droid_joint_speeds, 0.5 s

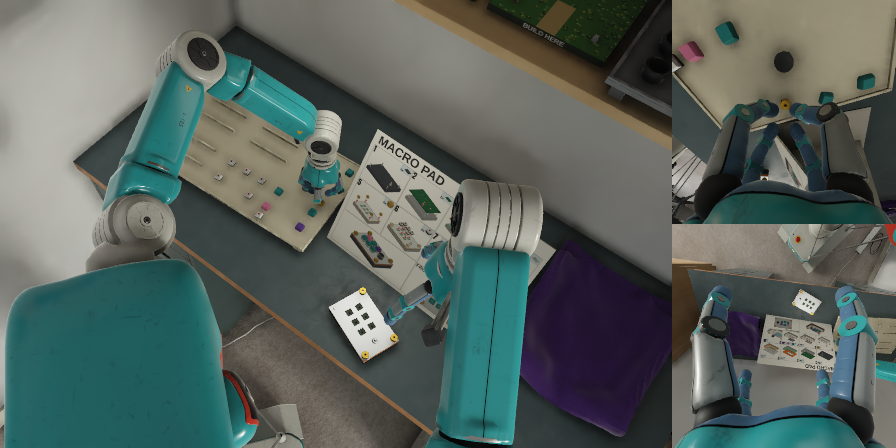R joints 122 17 -60 52 109 -115 -21, 419 35 559, 0 0 -100, -1 100 0, 126, tips 0 -73 123, 72 0 123, 0 72 123, -72 0 123. L joints 60 85 -94 95 -87 52 87, 384 514 84, -1 0 -100, 40 92 0, 21, tips 0 17 123, 17 0 123, 0 -17 123, -17 0 123. Torso joints 474. Base. Camera 194 -184 1245, 15 46 -88, 97 -25 4

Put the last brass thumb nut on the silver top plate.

[0.00, 0.00, 0.00, 0.00, 0.00, 0.00, 0.00, 0.00, 0.000, 0.000, 0.000, 0.000, 0.000, 0.000, 0.000, 0.000, 0.000, 0.000, 0.000, 0.000, -0.01, -0.04, 0.00, -0.03, -0.01, -0.01, 0.01, 0.83, 0.000, 0.000, 0.000, 0.000, 0.000, 0.000, 0.000, 0.000, 0.000, 0.000, 0.000, 0.000, 0.000, 0.000, 0.000, 0.000]
